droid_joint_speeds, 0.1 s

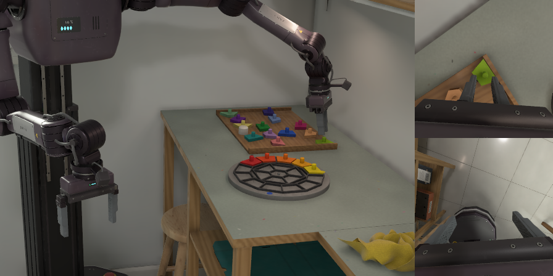R joints 7 -4 -1 92 -24 -100 24, 481 -168 811, 0 0 -100, 0 -100 0, 110. L joints 80 77 -124 46 -43 26 -80, 366 740 839, 15 7 -99, 46 -89 0, 28. Torso joints 777. Base. Camera 1632 -748 1465, -74 59 -33, 61 79 3

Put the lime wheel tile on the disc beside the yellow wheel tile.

[0.01, 0.00, 0.00, -0.02, 0.00, 0.00, 0.00, 0.00, -0.36, -0.25, 0.02, -0.26, 0.28, 0.19, 0.23, 0.74, 0.000, 0.000, 0.000, 0.00]
